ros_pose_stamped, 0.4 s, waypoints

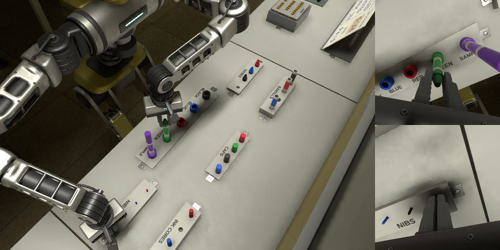R 369 -450 34, 0 0 -100, -18 -98 0, 3. L 294 -104 116, 0 0 -100, -65 -76 0, 18. Base. Camera 667 -479 906, -33 43 -84, 80 60 0
right_pose: {position: {x: 0.3686, y: -0.4497, z: 0.0343}, orientation: {x: 0.996, y: -0.088, z: 0.000, w: 0.001}}
right_gripper: {position: 0.0027}
left_pose: {position: {x: 0.2936, y: -0.1039, z: 0.1160}, orientation: {x: 0.937, y: -0.348, z: 0.000, w: 0.001}}
left_gripper: {position: 0.0180}
base: {forward: 0.0000, left: 0.0000, turn_left: 0.000}

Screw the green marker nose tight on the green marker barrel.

right_gripper: {position: 0.0000}
left_pose: {position: {x: 0.2935, y: -0.1040, z: 0.1160}, orientation: {x: 0.849, y: -0.529, z: 0.001, w: 0.001}}
left_gripper: {position: 0.0330}
